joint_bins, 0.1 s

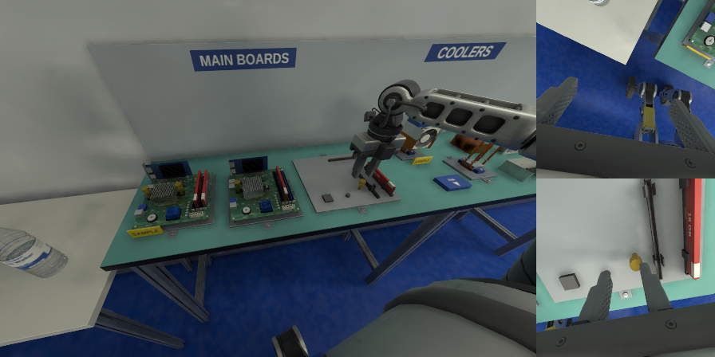R joints 75 86 -75 105 -91 90 -148, 370 -440 70, 0 1 -100, -21 -98 -1, 34. L joints 111 65 -85 101 104 -111 39, 403 330 235, 0 0 -100, 0 -100 0, 110. Torso joints 386. Base. Camera 116 -33 407, 68 -29 -68, -39 -92 0

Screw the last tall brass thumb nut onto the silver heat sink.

127 129 128 127 128 127 126 79 128 128 128 128 128 128 128 255 128 128 128 128
